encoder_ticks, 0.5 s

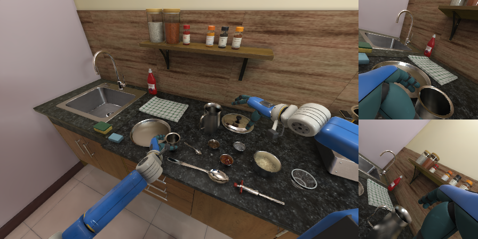R joints -5 82 6 122 59 -28 26, 562 -343 1072, 52 16 -84, 80 25 54, 96, tips 15 -12 123, 21 106 124, 4 106 125. L joints 24 20 -45 105 -17 -57 124, 610 -32 901, 52 -70 -49, -80 -60 0, 80, tips 15 0 125, 21 -95 126, 4 -95 125. Torso joints 617. Base. Head -9 38. Camera 138 -15 1420, 77 -12 -62, -15 -99 0
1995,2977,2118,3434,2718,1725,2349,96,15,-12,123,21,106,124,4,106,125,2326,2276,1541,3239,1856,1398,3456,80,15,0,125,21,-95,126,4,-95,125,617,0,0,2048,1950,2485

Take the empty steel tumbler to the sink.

1995,2976,2118,3434,2716,1724,2350,96,15,-12,123,21,106,124,4,106,125,2354,2235,1525,3154,1828,1428,3486,78,15,0,125,21,-93,125,4,-94,125,618,0,0,2048,1949,2485
